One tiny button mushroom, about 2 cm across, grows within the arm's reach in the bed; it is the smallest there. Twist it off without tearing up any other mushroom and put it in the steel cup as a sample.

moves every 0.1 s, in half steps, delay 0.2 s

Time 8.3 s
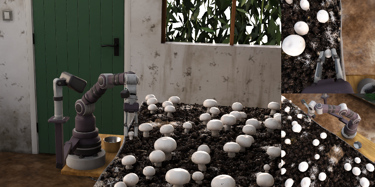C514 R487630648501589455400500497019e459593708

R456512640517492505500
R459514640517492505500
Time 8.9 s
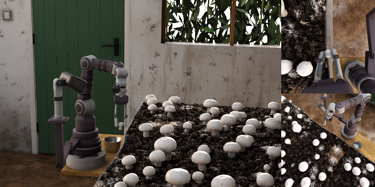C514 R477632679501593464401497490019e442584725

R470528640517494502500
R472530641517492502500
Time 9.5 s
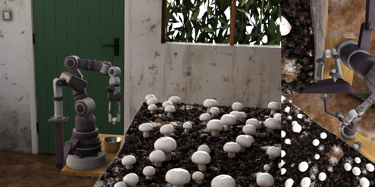C514 R469639713501597477401497483019e423587736

R482548636518492501500
R484554633520492502500
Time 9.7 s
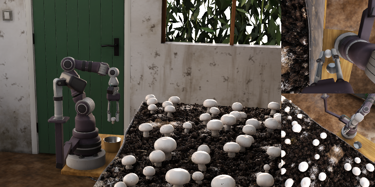C514 R467643727501598482402497480019e421587731

R487564631520492502500
R491572623520492502500
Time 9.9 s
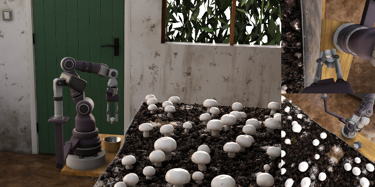C514 R466646736501599485402498478019e422587729

R496578603517494502500
R500576579517494502500
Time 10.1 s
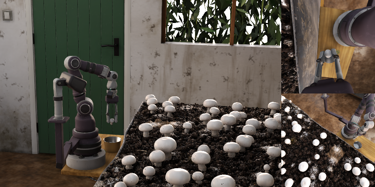C514 R465653749501600490403498475020e432584729

R503564552
R505548530510496501500
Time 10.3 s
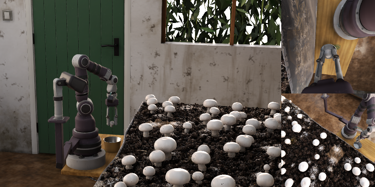C514 R465659757500600494404499473020e441584731

R505530513506498500500
hold
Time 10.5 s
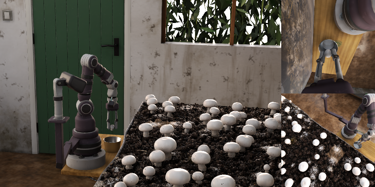C514 R465663760500600497404499472020e444584732

hold
hold
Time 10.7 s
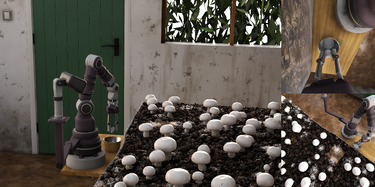C514 R465667761500600499404500471019e448585734

hold
R497518506
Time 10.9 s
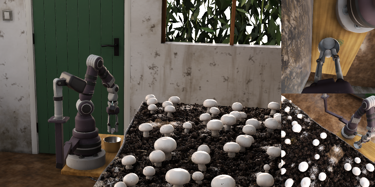C514 R465667762500600500404500471019e448585734

R496540510
R496566510
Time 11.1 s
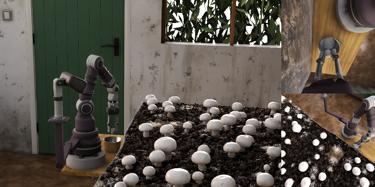C514 R465668762500600500404500471019e449585734

R497580509
R499580504
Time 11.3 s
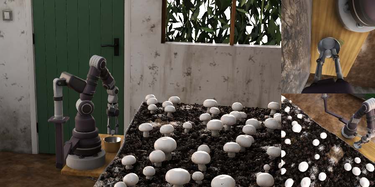C514 R465671763500600500404500471019e451586735

R499568501
R499548499
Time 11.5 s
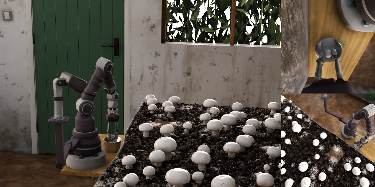C514 R465680763500600499404500471020e460591740

R499530499
R500516500
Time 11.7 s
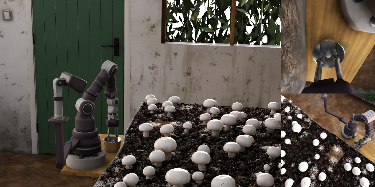C514 R465684763500600499404500471019e464595743

hold
hold
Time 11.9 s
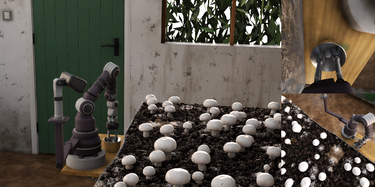C514 R465686763500600499404500471019e465595744

hold
R500500500501500501510
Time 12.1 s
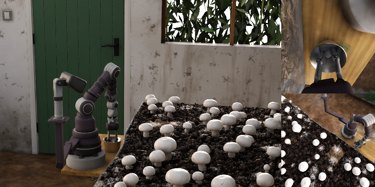C514 R465687763500600500404500471019e465596744

R500500500501500501508
hold
hold
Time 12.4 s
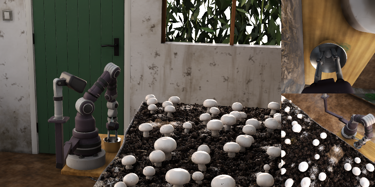C514 R465687763500600500404500471019e465596744

hold
hold
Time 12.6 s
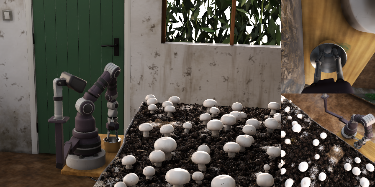C514 R465687763500600500404500471028e466596744

R500496500
R500476500
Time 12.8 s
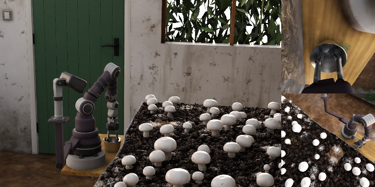C514 R465687763500600500404500471028e466596744

R500450500
R501416501
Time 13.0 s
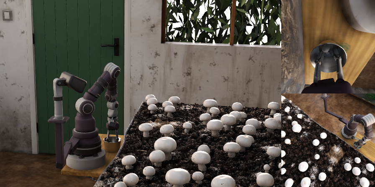C514 R465685763499600500404500471028e465595743

R501392501500500500532
R500382500
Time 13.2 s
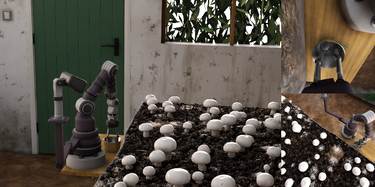C514 R465680763500600500404500471028e460591740

R499388499
R497410497
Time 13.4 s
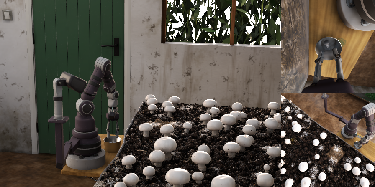C514 R465672764500600501404500472028e456588738

R499434499
R500462497
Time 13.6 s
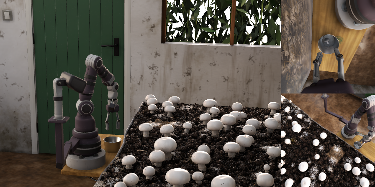C514 R465663764500600501404500472040e447585733

hold
R500494500
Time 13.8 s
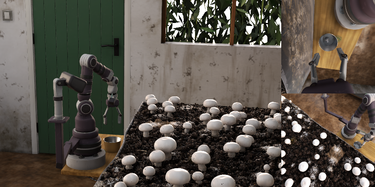C514 R465657763500600500404500471060e440584731

R500498500499500499500
hold
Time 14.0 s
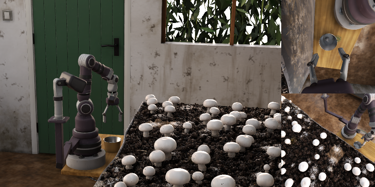C514 R465657763500600500404500471060e440584731

hold
R500500500500500500500
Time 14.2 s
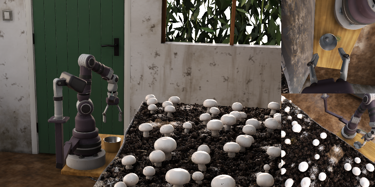C514 R465657763500600500404500471060e440584731

hold
hold
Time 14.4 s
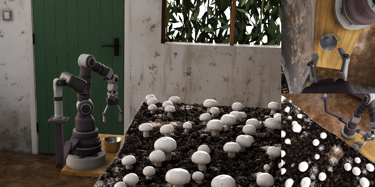C514 R465656763500600500404500471060e440584731

hold
hold
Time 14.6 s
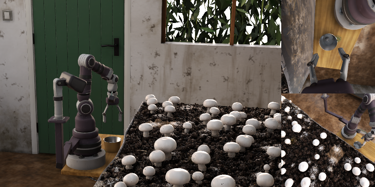C514 R465656763500600500404500471060e440584731

hold
hold
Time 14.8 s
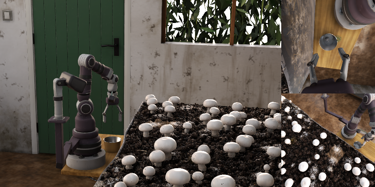C514 R465656763500600500404500471060e440584731

hold
hold
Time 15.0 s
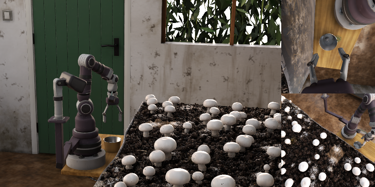C514 R465657763500600500404500471060e440584731

done
